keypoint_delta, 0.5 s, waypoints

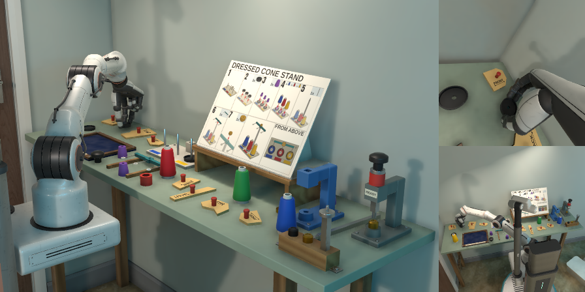R -390 659 2464, -1 100 -1, 24 1 97, 49, tips 21 31 176, 34 102 178, 9 102 177, -14 60 80, -31 60 73. Base. Camera 1490, 0 30 96, 100 0 0

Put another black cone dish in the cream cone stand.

R591434347402473530386473504t500508499i500496499m500496499r500501499l500500500
